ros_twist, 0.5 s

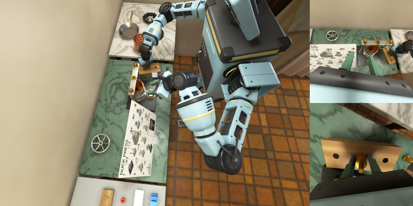R 439 -192 828, 0 0 -100, -91 -42 0, 39. L 422 202 1198, 60 -28 -75, -42 -91 0, 42. Base. Camera 427 522 1801, -3 -37 -93, -100 8 0

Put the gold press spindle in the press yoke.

right_twist: {linear: {x: 0.000, y: 0.000, z: 0.000}, angular: {x: 0.00, y: 0.00, z: 0.00}}
right_gripper: {position: 0.031}
left_twist: {linear: {x: 0.000, y: 0.000, z: 0.000}, angular: {x: 0.00, y: 0.00, z: 0.00}}
left_gripper: {position: 0.042}
cmd_vel: {linear: {x: 0.000, y: 0.000}, angular: {z: 0.000}}
